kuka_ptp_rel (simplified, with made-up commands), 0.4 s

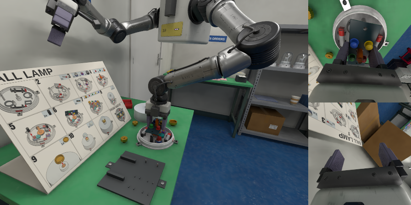R joints 67 -12 -49 55 49 -69 41, 661 185 403, 35 55 -76, -24 83 50, 94. L joints 36 60 -81 109 50 -64 96, 346 319 68, 0 0 -100, -64 77 0, 54. Torso joints 561. Base. Camera 655 778 380, -49 -79 -36, -86 51 7

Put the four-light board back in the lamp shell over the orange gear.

L: PTP_REL {A1 -0.24, A2 -0.24, A3 -0.06, A4 -0.52, A5 -0.19, A6 0.34, A7 -0.11}
L: GRIP(47.9)
